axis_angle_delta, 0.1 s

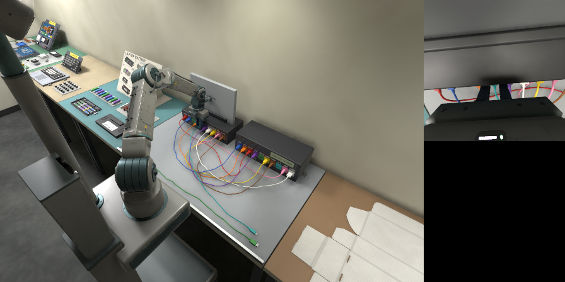R 618 232 52, 1 0 -100, -2 -100 0, 18. Base. Camera -180 -532 890, 58 49 -66, 64 -77 -1

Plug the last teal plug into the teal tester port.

position: -0.1 0.0 0.1; rotation: -0.84 0.34 -0.44 0.2; gripper: 2.7
